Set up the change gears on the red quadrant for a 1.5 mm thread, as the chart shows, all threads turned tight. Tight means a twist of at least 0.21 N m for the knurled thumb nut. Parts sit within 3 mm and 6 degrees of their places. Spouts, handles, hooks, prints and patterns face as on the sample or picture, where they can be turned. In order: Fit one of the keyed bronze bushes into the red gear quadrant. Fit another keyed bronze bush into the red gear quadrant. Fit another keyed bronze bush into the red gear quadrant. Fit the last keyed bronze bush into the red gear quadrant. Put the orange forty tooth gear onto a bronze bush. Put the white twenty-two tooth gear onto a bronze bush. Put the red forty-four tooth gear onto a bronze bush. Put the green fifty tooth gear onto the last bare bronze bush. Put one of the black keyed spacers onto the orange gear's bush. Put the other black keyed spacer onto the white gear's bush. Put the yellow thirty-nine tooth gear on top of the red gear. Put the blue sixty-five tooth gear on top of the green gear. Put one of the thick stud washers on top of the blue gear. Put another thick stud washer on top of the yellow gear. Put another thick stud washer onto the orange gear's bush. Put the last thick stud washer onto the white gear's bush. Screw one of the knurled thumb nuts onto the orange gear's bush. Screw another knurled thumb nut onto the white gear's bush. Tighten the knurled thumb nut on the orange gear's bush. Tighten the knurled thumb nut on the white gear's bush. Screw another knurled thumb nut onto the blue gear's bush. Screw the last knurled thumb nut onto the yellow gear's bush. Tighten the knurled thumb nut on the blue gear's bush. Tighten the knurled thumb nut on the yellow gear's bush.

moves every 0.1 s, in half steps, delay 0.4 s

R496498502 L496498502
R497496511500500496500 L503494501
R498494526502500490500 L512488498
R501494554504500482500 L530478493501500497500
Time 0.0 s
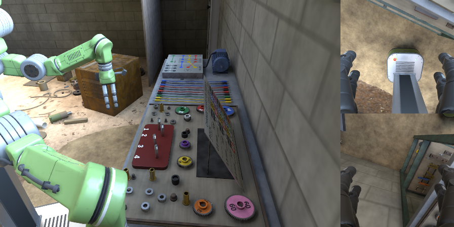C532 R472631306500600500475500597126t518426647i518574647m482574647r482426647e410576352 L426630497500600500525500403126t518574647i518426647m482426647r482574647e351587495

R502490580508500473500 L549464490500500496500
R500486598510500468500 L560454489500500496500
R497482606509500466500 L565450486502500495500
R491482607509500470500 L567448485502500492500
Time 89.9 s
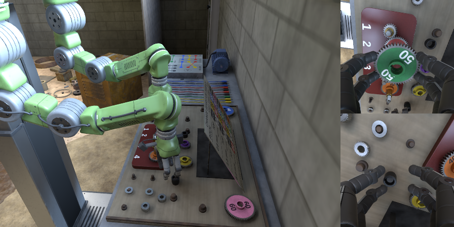C532 R494648396500600500469500595036t518474647i518526646m482526646r482474646e418596403 L487631454500600501600500498059t520536646i518462646m482462646r482537646e422591489

L495538496i502543485m502542485r502457484
L496536502t498471491i502543485m502542485r502458484
L497534504i502544485m502542485r502458484
L499532503500500500500i502543485m502542485r502458484
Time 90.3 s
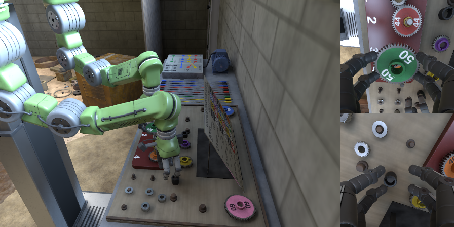C532 R494648396500600500469500595036t518474647i518526646m482526646r482474646e418596403 L480634439500600501600501491059t520536646i518462646m482462646r482537646e421593483

L499528503i502543485m502542485r502457484
L498514501i502543485m502542485r502457484
L498502501i502543485m502543485r502457484
Li502543485m502543485r502458484
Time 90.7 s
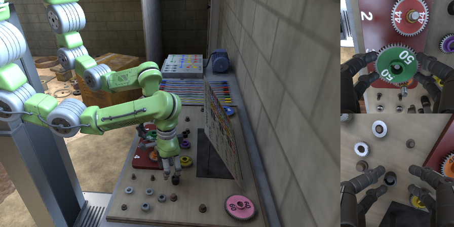C532 R494648396500600500469500595036t518474647i518526646m482526646r482474646e418596403 L480642438500600500599500490059t519536646i518462646m482462646r482537646e420598484

Li502543485m502543485r502458484
L498498501i502543485m502542485r502457484
L498508501i502543485m502542485r502457484
L498520501i502543485m502542485r502457484
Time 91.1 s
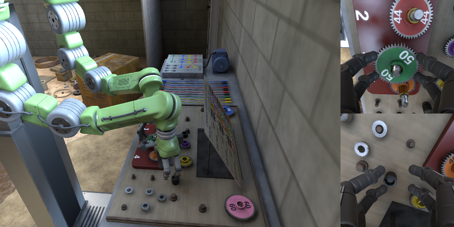C532 R494648396500600500469500595036t518474647i518526646m482526646r482474646e418596403 L480647438500600500599500490059t518536646i518462646m482462646r482537646e420600484

L498526501i502543485m502543485r502458484
L498526501t500478494i502534491m502533491r502467490
L498516501t500492499i501512499m501512499r501488499
L496506502t500501500i500499500m500499500r500501500
Li500499500m500499500r500501500
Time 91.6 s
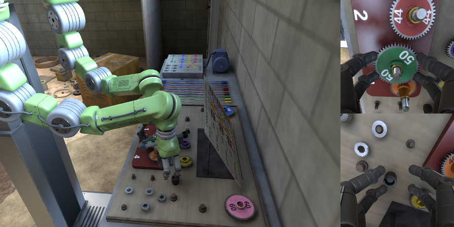C532 R494648396500600500469500595036t518474647i518526646m482526646r482474646e418596403 L480649438500600500599500490059t518536646i518462646m482462646r482537646e420601484

Lt500502500i500499500m500499500r500501500
Lt500502500i500499500m500499500r500501500
L498496501t500505500i500495500m500495500r500505500
L499482503t499507500i500494500m500494500r500507500
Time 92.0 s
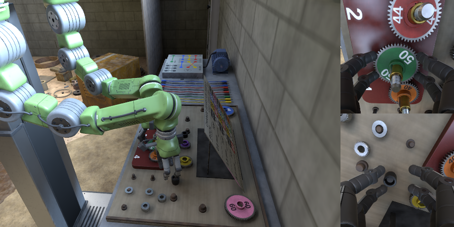C532 R494648396500600500469500595036t518474647i518526646m482526646r482474646e418596403 L480653438500600500599500490061t519538646i518460646m482461647r482538647e420603485

Re500492500 L499462503t500497500i500503500m500503500r500498500e504496498
L499436503t500488500i500511500m500511500r500489500
L497422504i500512500m500512500
L498436517500496500500t500488500i500512500m500512500r500488500
L496460536500490500500t500495499i500508499m500508499r500492499
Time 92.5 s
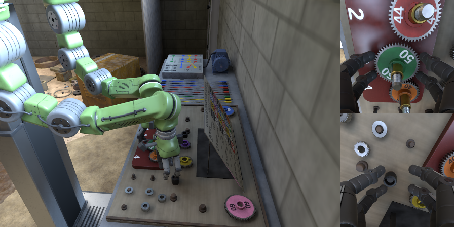C532 R494648396500600500469500595036t518474647i518526646m482526646r482474646e418596403 L480652438500600500599500490072t519543646i518456646m482456647r482543647e420602485

L494480569501480502500t500484496i500524494m500524493r500476493
L493492597501470502500t500498500i500503500m500503500r500497500
L495500609501460502500t500495500i500507499m500507499r500493499
L498504612500456500500t500505502i500493503m500492503r500508503
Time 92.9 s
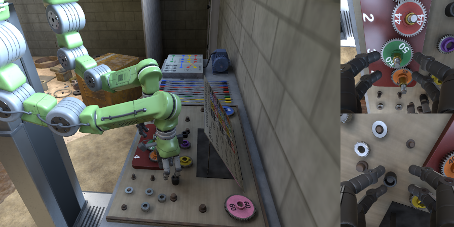C532 R494648396500600500469500595036t518474647i518526646m482526646r482474646e418595403 L480639439500600499599500490052t519533646i518465646m482466647r482534647e421598484

L503506612502452499500
L507508612503450501500
L515510610503452501500r500503501
L521514609503454501500i500499500
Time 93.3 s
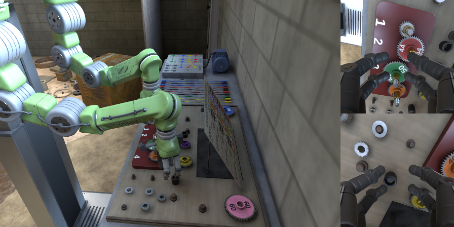C532 R494648396500600500469500595036t518474647i518526646m482526646r482474646e418595403 L479635458500600499599500512029t519523645i518478645m482479645r482521645e415598493

L528514605503460501500
L532512599502466499500
L525510577502476499500
L517508550502486499500
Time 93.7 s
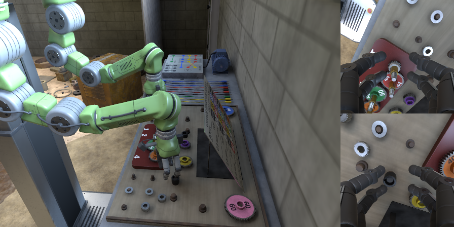C532 R494647396500600500469500595036t518474647i518526646m482526646r482474646e418595403 L481637481500600499589500545035t519526646i518474647m482474646r482526646e411600500

L509504525502494499500
hold
hold
hold
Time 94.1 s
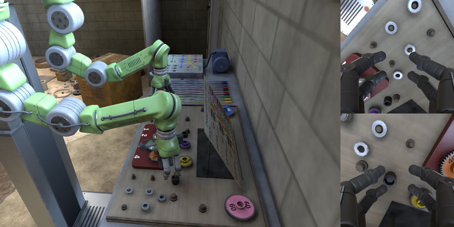C532 R494648396500600500469500595036t518474647i518526646m482526646r482474646e418595403 L487640501500600499575501566036t519526646i518474647m482474646r482526647e414602504

B504500500
B513500500
B523500501
B526500501
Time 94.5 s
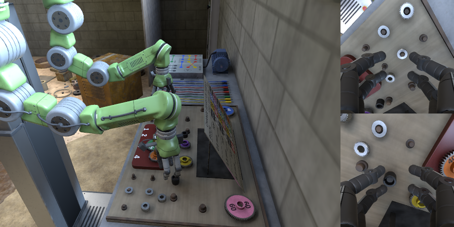C532 R494647396500600500469500595036t518474647i518526646m482526646r482474646e418595403 L488640505500600500573500568036t519526646i518474647m482474646r482526647e415602505

B520500500
hold
hold
hold
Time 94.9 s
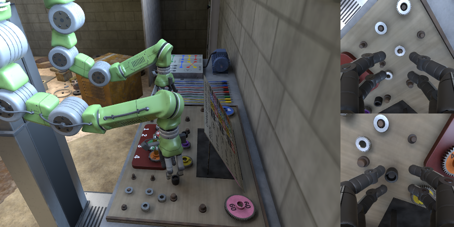C532 R498647396501600500469500595036t518474647i518526646m482526646r482474646e423595403 L492640504501600500573500568036t519526646i518474647m482474646r482526647e420602504

hold
hold
hold
hold
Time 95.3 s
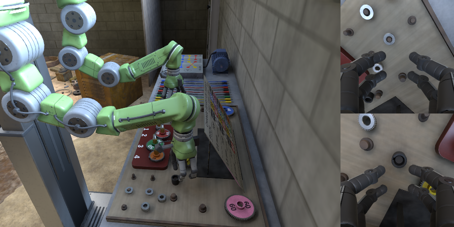C532 R506648395499600500469500595036t518474647i518526646m482526646r482474646e428595402 L500641503499600500573500568036t519526646i518474647m482474646r482526647e425602504

hold
hold
hold
hold
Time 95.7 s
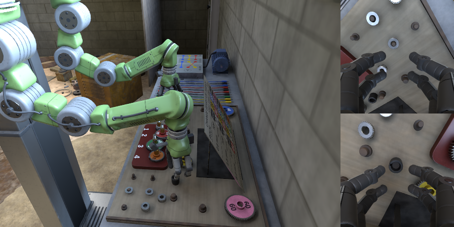C532 R503647395500600500469500595036t518474647i518526646m482526646r482474646e428595402 L498640504500600500573500568036t519526646i518474647m482474646r482526647e425602504

hold
hold
hold
hold
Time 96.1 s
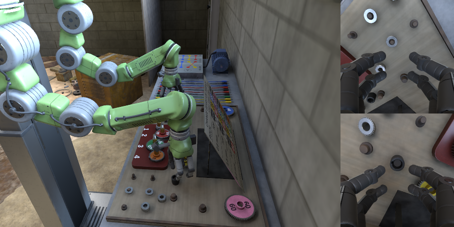C532 R504647395500600500469500595036t518474647i518526646m482526646r482474646e427595402 L498640503500600500573500568036t519526646i518474647m482474646r482526647e425602504

R497514499 L501500486500504500500
R496528500 L505504468500510500500e510496490
R496534500 L514510441500522500500e515494485
R498532501t500503499i500498500m500498500r500502500 L519514417500536500500
